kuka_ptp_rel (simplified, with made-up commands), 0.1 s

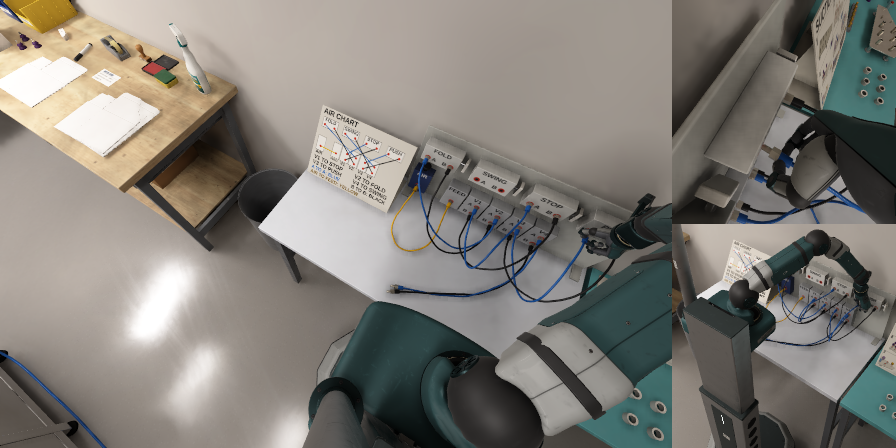R joints 26 59 79 30 82, 642 -248 1072, 34 50 -80, -14 -81 -57, 3, tips 20 34 107, 18 58 107, 7 45 62. Torso joints 915. Base. Camera -7 204 1846, 38 22 -90, 50 -86 0

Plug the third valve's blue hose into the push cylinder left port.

PTP_REL {A1 -0.13, A2 0.28, A3 -0.65, A4 0.38, A5 0.13}
GRIP(0.0)
SET_thumb({thumb_x 0.0, thumb_y 1.5, thumb_z -1.1})
SET_index({index_x 0.6, index_y -1.1, index_z -0.2})
